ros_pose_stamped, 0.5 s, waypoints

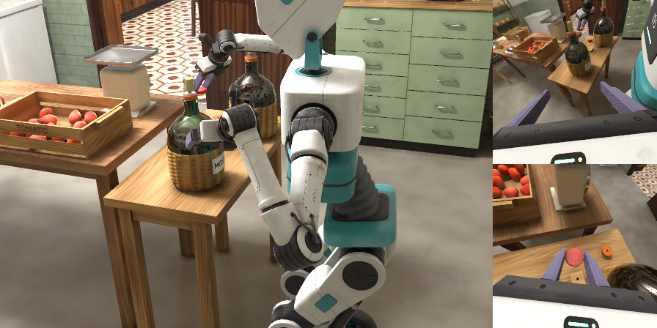R 547 -474 957, 52 -33 -78, -53 -85 1, 45. L 297 215 1060, 43 -71 -55, -89 -45 -11, 128. Base. Camera -104 1563 1693, 21 -87 -45, -98 -21 -5
right_pose: {position: {x: 0.5466, y: -0.4738, z: 0.9573}, orientation: {x: 0.909, y: -0.258, z: 0.315, w: 0.093}}
right_gripper: {position: 0.0448}
left_pose: {position: {x: 0.2971, y: 0.2147, z: 1.0599}, orientation: {x: 0.737, y: -0.482, z: 0.428, w: 0.204}}
left_gripper: {position: 0.1280}
base: {forward: 0.0000, left: 0.0000, turn_left: 0.000}

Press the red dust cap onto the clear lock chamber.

right_pose: {position: {x: 0.4725, y: -0.3189, z: 1.0672}, orientation: {x: 0.945, y: 0.021, z: 0.326, w: -0.008}}
right_gripper: {position: 0.0356}
